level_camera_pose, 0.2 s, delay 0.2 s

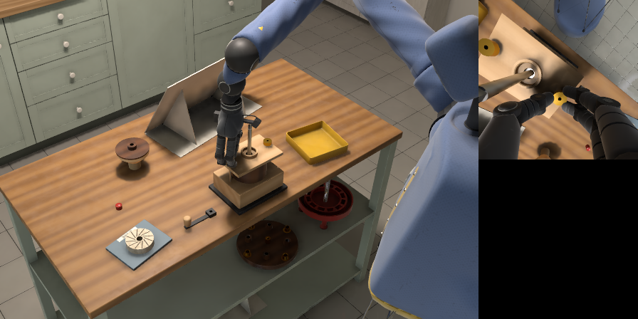R -11 1104 1320, -1 100 0, -31 0 -95, 14, tips 0 -19 175, 15 17 177, -15 17 177. Camera 2122, 1 64 76, 100 -1 0
R497776580499600500469500405014t500500500i500500500m500500500

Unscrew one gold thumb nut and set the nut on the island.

R497776580499600500544501410000t500511496i500493497m500493498
